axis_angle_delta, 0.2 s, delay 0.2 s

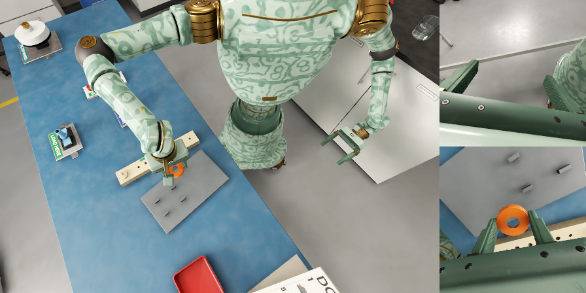R 462 -345 914, 1 1 -100, 43 -90 -1, 51. L 314 288 666, 39 -75 -52, -91 -25 -32, 110. Base. Camera 713 -191 1570, -44 -1 -90, 2 100 -3

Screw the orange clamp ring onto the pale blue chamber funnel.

right position: -3.0 -8.5 3.8; rotation: 0.29 -0.65 0.70 3.1; gripper: 4.4
left position: 0.0 0.0 0.0; rotation: 0.76 -0.64 0.04 0.1
base: 0.0 0.0 0.0
